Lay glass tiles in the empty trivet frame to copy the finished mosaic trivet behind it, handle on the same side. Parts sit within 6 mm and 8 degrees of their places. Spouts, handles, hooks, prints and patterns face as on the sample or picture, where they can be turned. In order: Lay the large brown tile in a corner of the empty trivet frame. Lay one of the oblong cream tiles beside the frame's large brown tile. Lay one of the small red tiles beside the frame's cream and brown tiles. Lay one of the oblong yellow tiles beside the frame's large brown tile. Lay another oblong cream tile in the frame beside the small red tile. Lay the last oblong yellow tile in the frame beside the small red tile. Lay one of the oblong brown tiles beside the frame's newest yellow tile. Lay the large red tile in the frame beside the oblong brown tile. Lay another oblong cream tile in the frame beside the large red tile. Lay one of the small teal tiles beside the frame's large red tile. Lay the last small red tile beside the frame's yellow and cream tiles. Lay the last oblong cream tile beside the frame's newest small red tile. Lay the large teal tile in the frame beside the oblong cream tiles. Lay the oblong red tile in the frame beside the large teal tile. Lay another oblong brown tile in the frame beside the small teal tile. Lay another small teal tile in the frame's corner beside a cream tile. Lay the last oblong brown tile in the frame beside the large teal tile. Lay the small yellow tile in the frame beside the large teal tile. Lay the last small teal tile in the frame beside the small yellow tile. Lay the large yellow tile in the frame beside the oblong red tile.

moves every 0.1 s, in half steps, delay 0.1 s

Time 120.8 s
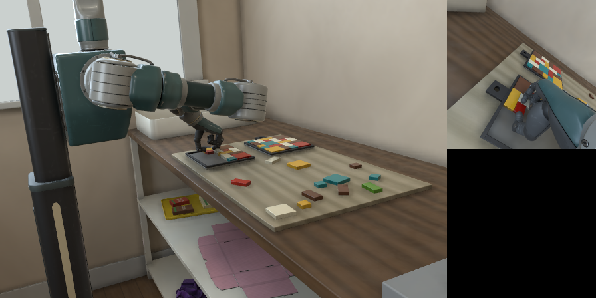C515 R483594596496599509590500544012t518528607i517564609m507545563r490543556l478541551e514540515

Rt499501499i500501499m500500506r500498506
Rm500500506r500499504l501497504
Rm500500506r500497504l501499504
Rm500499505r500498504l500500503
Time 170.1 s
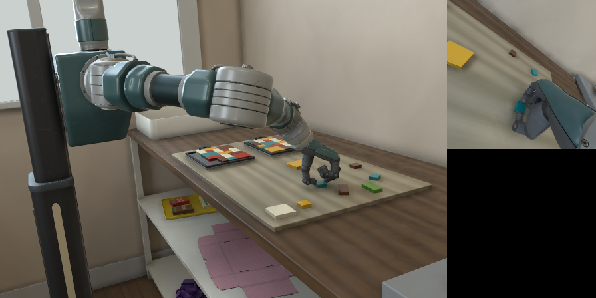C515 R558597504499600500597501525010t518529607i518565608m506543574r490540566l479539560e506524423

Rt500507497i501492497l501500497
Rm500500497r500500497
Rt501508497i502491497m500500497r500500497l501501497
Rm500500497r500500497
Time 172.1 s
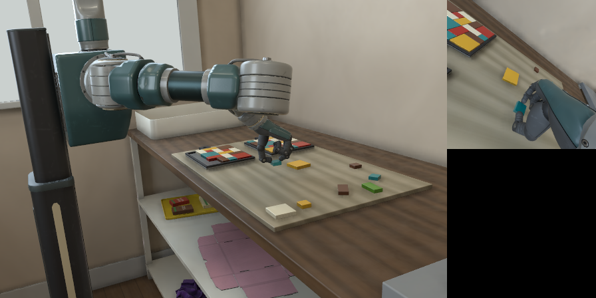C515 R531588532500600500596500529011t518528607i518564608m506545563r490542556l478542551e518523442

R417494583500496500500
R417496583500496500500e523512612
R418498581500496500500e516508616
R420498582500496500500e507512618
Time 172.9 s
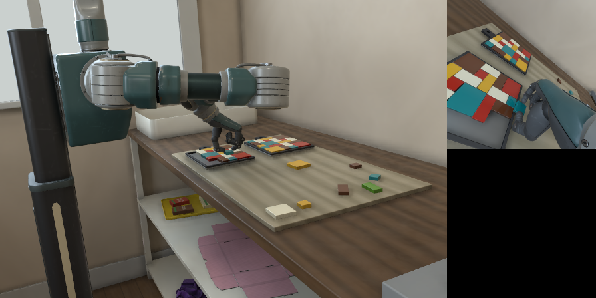C515 R498587566500600500594500534011t518528607i518564608m506545563r490542556l478542551e524529488

R418502581e466516609
R418504581500496500500e458514606
R420506580500496500500e452520598
R428508574500496500500e447544582
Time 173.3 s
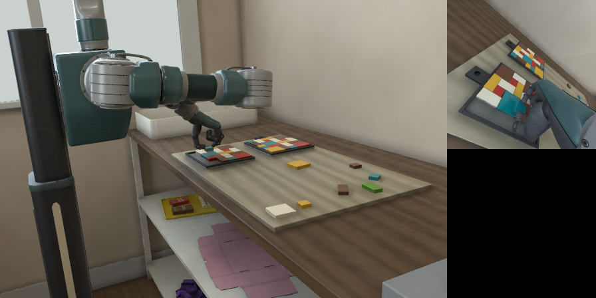C515 R482588582500600500593500537011t518528607i518564608m506545563r490542556l478542551e517532511

R438508562
R451510548502498501500
R467508531
R479510519
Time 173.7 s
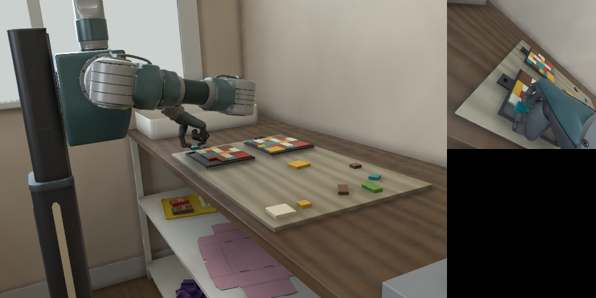C515 R471589594500600500592500539011t518528607i518564608m506545563r490542556l478542551e507538526

hold
hold
hold
hold
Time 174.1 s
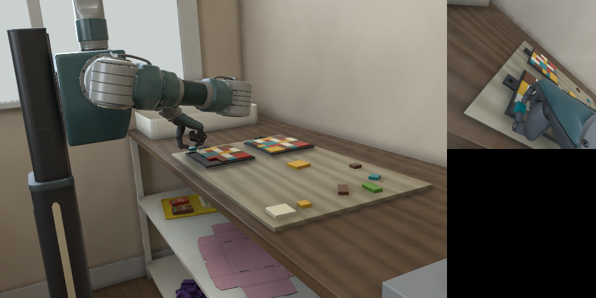C515 R469591596500600500592500539011t518528607i518564608m506545563r490542556l478542551e505539528

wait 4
R498504499497494501500
R497508501497490503500e503514490
R499510502e499526489
R499510502e496528492
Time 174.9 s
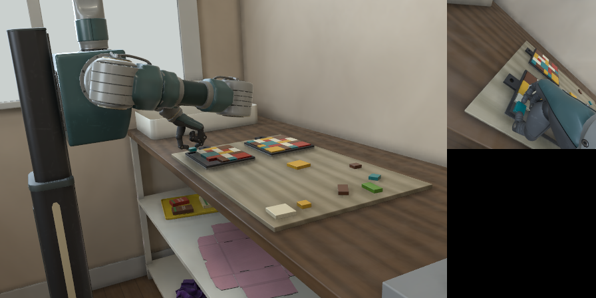C515 R469591596499600499591501542011t518528607i518564608m506545563r490542556l478542551e506540528

R500506500e497516497
R500504500t499508496r500501500
R500504500
R500508500
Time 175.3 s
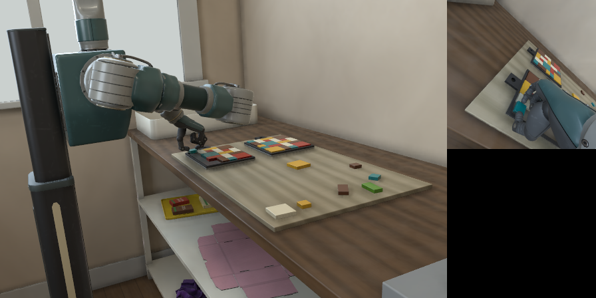C515 R469593596499600499590502543011t518528607i518564608m506545563r490542556l478542551e505544526

R497506501
R497502503
hold
hold
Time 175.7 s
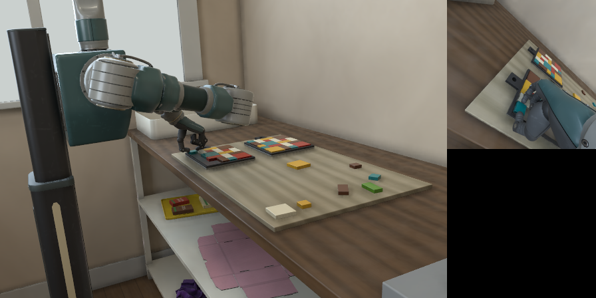C515 R469594597499600499590502543011t517529607i518564608m506545563r490543556l478542551e505544527

R498500499
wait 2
Rt500504498i501496498
Rt501500500i500499500
Rt500499500i500501500
Rt500498500i500502500
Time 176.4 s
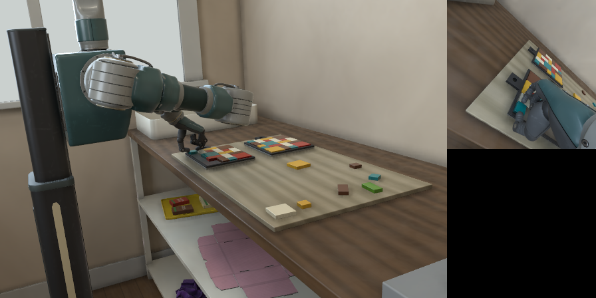C515 R469594597499600499590502543011t517529607i518564608m506545563r490543556l478542551e505544527

hold
Rt500499500i500502500m500499504r500499502l500499503
Rt500501500m500498507r500498506
Rt500501499m500499508r500499505l501498506
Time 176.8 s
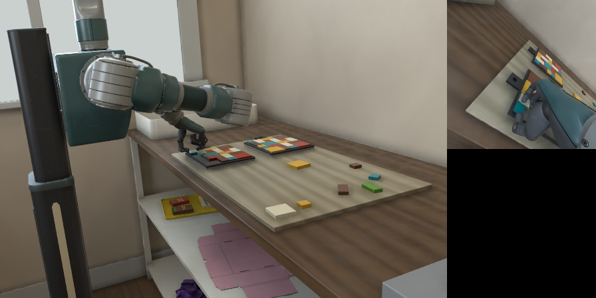C515 R469594597499600499590502543014t517527607i518566608m506545563r490543556l478542551e505544527

Rm500499507r500499503l500499504
Rm500500505r500500502l500500503
Rr500500502l500500502
Rt500498500i500502499r500500502
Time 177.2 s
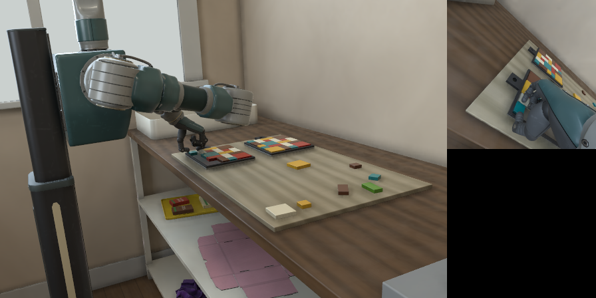C515 R469594597499600499590502543012t518528606i518567608m506543572r490541562l478540557e505544527

R501492496m500500501r500500502
R505484491r500500502l501500501
R520480477500504500500r500500502
R535484461498508499500
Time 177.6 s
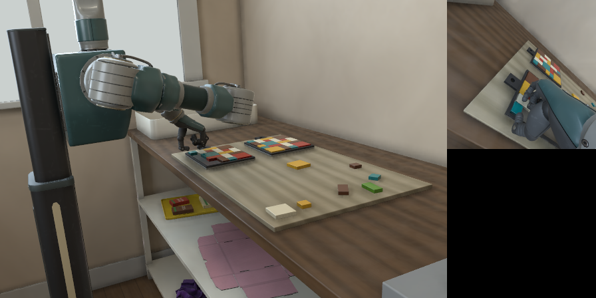C515 R470592596499600499590502543015t518526606i518568607m506543574r490541564l479540558e505544526

R554486442498512499500r500499501l500499501e543484442
R567488429500512500500e551462430
R576490419500514500500e554462414
R577492415500516500500e549474404
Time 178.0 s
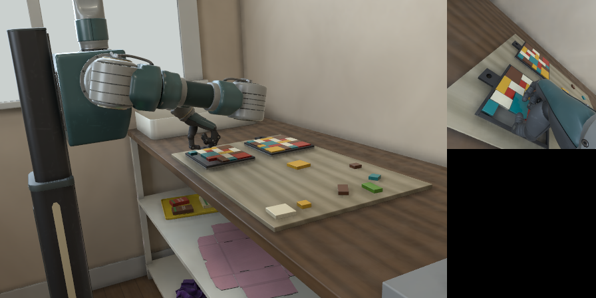C515 R482589584499600499593502536015t518526606i518568607m506543574r490540566l479539560e513540516

R580494414500516500500e541484396
R579494416501516498500
R579496416499516497500
R579498416498516499500
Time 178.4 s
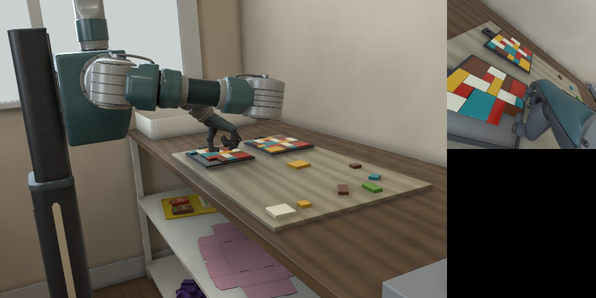C515 R498588566499600500597501525015t518526606i518568607m506543574r490540566l479539560e522536495

R579498416498516499500e512482388
R578498418500516500500e504482388
R578498418501516498500e497478390
R578498418501514498500
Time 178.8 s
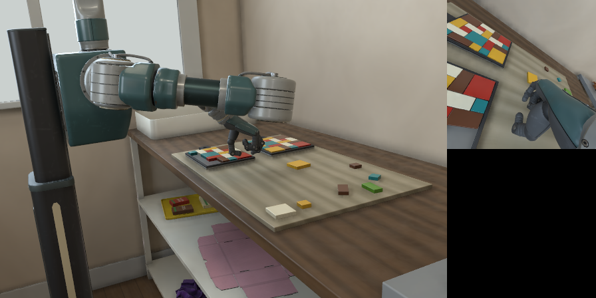C515 R515588549498600500599502514015t518526606i518568607m506543574r490540566l479539560e524533473

R579500416499514497500
R579500416498516499500
R579502416500516500500
R578502418500516500500
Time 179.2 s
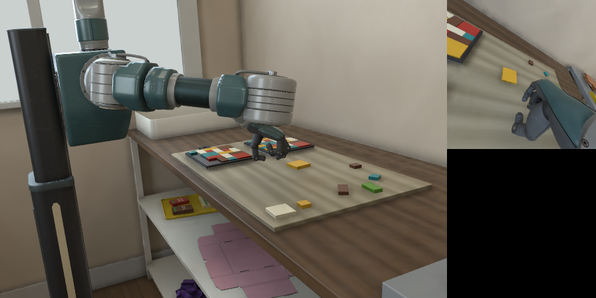C515 R531588532499600499600501503015t518526606i518568607m506543574r490540566l479539560e521530452

R581502417499516497500
R580502418499516497500
R579504416501516498500
R577508417501516498500
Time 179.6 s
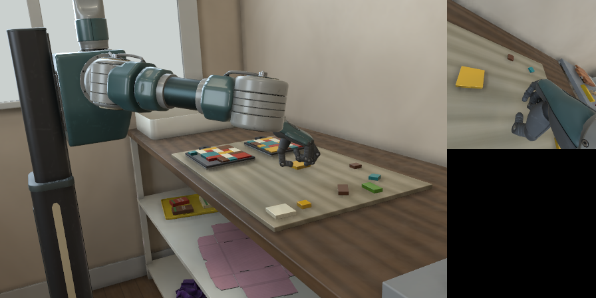C515 R548589515499600499600501492015t518526606i518568607m506543574r490540566l479539560e515529436

R576508419501514498500
R572508426498514499500e479492468
R560510437498512499500e484490476
R547514452501510498500
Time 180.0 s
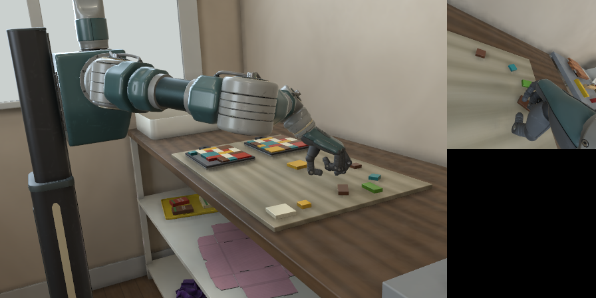C515 R563591498499600499598501482015t518526606i518568607m506543574r490540566l479539560e509528427

R531514468501506498500
R517512480500504500500
R504506493
hold
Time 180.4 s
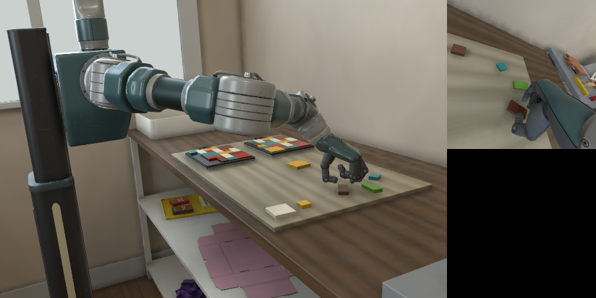C515 R569594492499600500598501478015t518526606i518568607m506543574r490540566l479539560e507528425

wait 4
R497498503
hold
R497498503
hold
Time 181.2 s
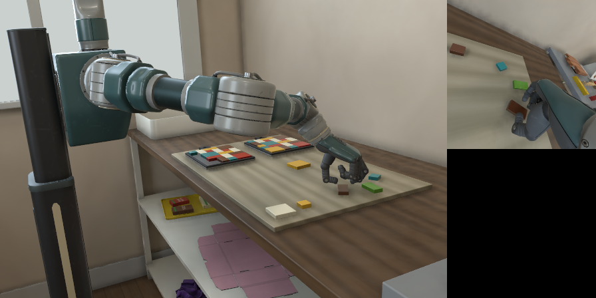C515 R569594492499600500598501478015t518526606i518568607m506543574r490540566l479539560e507528425

hold
R497506501
R496514501
R496516501
R497512501
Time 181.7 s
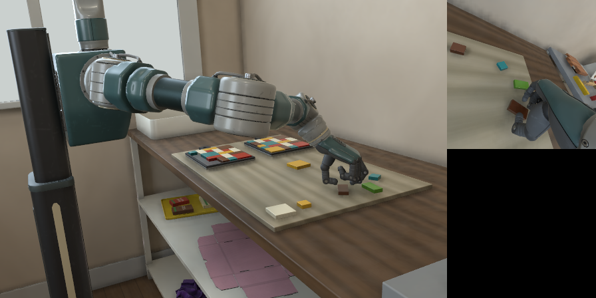C515 R569595492499600500598501478015t518526606i518568607m506543574r490540566l479539560e507528425

R499506502
hold
hold
hold
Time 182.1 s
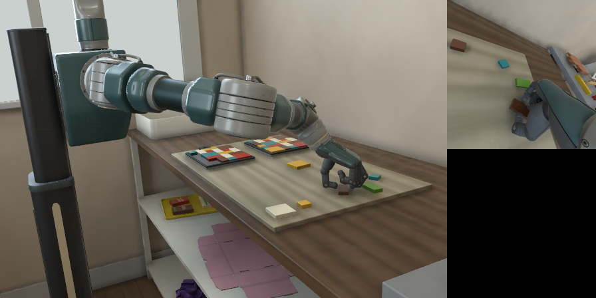C515 R569597492499600500598501478015t518526606i518568607m506543574r490540566l479539560e508529426

Rt500505500i500495500
hold
hold
Rt499497500
Rt500500499i501497499m500500499
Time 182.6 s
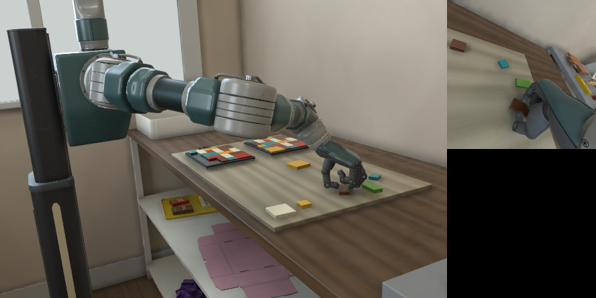C515 R569597492499600500598501478010t518529607i517565608m506543574r490540566l479539560e508529426

Rt500504498i501495498m500500497r500500497l501500498
Rt501508497i501493497l501500497
Rm500500497r500500497
Rt501508497i501492497m500500497r500500497l501500497
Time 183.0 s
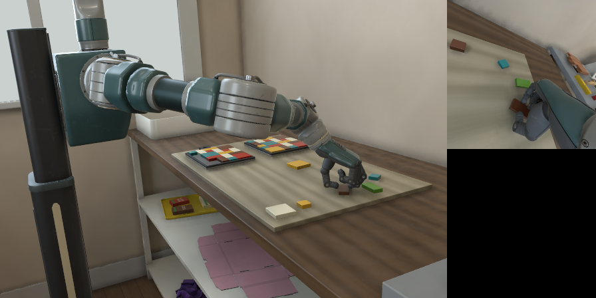C515 R569597492499600500598501478010t517528606i518564608m506543572r490540563l479539557e508529425

Rm500500497r500500497
Rm500500497l501500498
Rm500500497r500500497l500500498
hold
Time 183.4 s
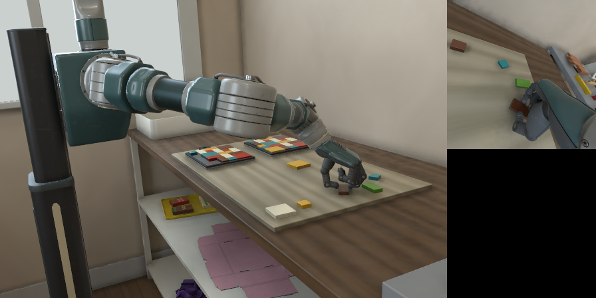C515 R569597492499600500598501478010t518529607i518564608m506543568r491540560l480539555e508529425

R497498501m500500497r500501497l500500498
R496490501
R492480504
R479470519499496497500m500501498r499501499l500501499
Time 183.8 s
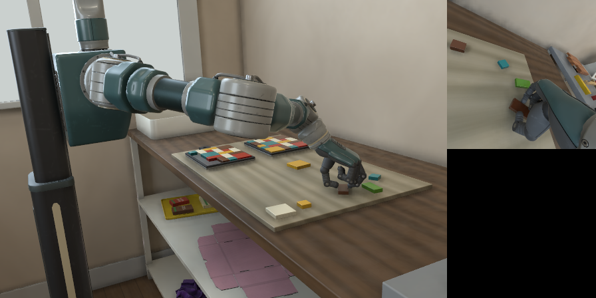C515 R569596492499600500598501478010t518529607i518564608m506543565r491540557l479539553e507529425

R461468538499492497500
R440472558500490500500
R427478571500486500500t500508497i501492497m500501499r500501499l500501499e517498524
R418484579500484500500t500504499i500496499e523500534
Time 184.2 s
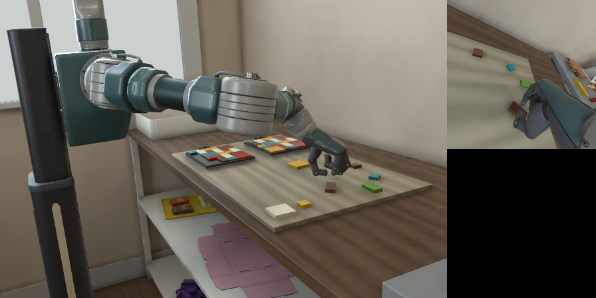C515 R560590501500600500599500483000t518535604i519557605m506544563r490541557l479540552e508528426

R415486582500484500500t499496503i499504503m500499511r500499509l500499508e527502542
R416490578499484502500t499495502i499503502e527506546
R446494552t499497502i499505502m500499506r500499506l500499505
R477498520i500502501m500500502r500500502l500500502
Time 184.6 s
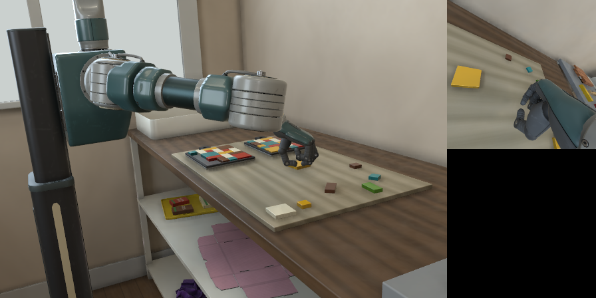C515 R545588517500600499600500495002t517533606i518559607m507543572r490540564l478539559e514528435

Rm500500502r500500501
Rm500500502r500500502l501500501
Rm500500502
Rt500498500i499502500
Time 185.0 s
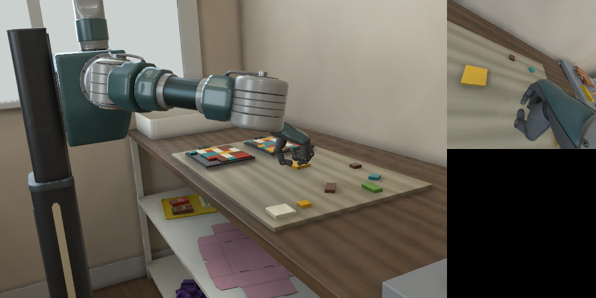C515 R544588517500600499600500495002t517534606i518560608m507543574r490540566l479539559e515529436

R501496496500502500500t500492502i499507500
R508494488500506500500t500492501i499507500
R523494474500512500500t500494500
R535494461500516500500
R551498445500522500500i500501500
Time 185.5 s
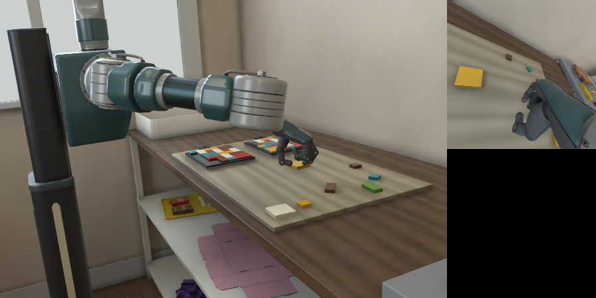C515 R546587515499600499600500491013t517527607i517567608m507543574r490540566l479539559e514528435

R561504433500528500500
R561510433500528500500
R551514445498524499500e490498484
R532516464499516497500e495500494
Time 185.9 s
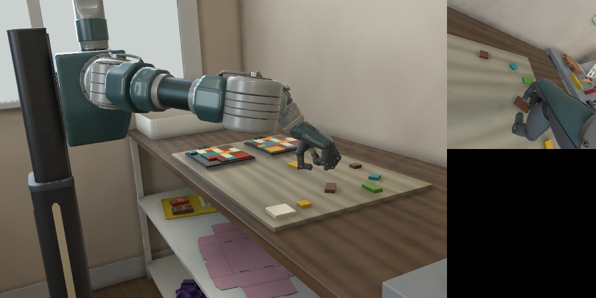C515 R557588502499600500596501474014t517526606i517568608m507543574r490540566l479539559e511528430

R517516480501510498500e497502497
R505512491e498504499
hold
hold
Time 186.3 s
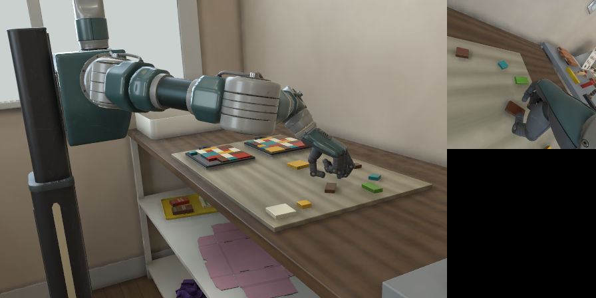C515 R562592497499600500594501466014t517526606i517568608m507543574r490540566l479539559e510528429

R497498501
hold
R497502501
R497510501
R497516501
R497520501498498499500
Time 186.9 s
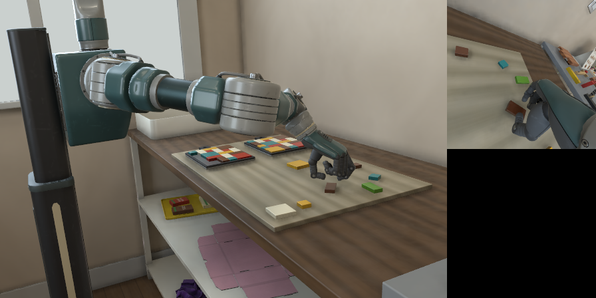C515 R563593497499600500594500466014t517526606i517568608m507543574r490540566l479539559e510529429

R497518503
R497516503
R497510501
hold
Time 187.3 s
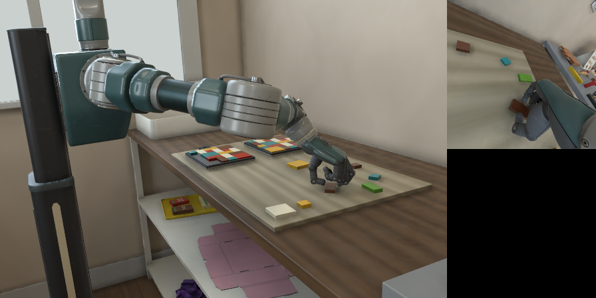C515 R563597497500600499594500467014t517526606i517568608m507543574r490540566l479539559e510530429

R497500501
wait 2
Rt500502500i500498500
Rt500505500i500495500
hold
Ri500495500
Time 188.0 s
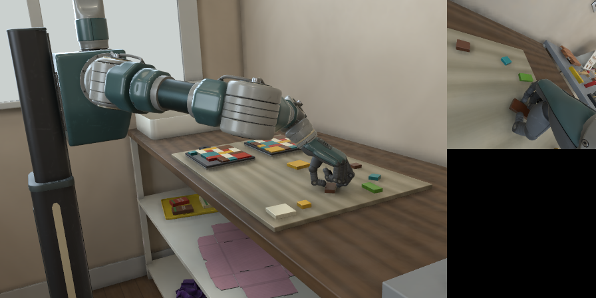C515 R563597497500600499594500467010t517529606i517565608m507543574r490540566l479539559e510530429

Rt500499499i500498499
Rt501502498i501496497m500500498r500500498l500500499
Rt501505497i502493496m500500497r500500497l500500497
Rt501507497i501493497m500500497
Rt500508497i501492497m500500497r500500497
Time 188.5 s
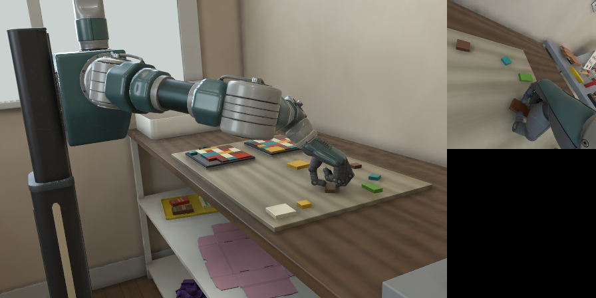C515 R563597497500600499594500467010t518528606i518564608m507543573r490540565l479539558e510530429

Rm500500497r500500497l501501498
Rm500500497l501501498
Rm500500497r500500497l501501498
Rm500500497l500500498
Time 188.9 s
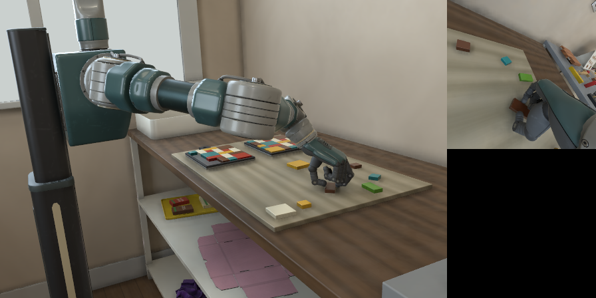C515 R563597497500600499594500467010t518529607i518564608m507543569r490540561l479540555e510530429

Rm500500497r500501497l500500498
R498496499
R497488501m500500497r500501498l500501498
R492478506500498500500
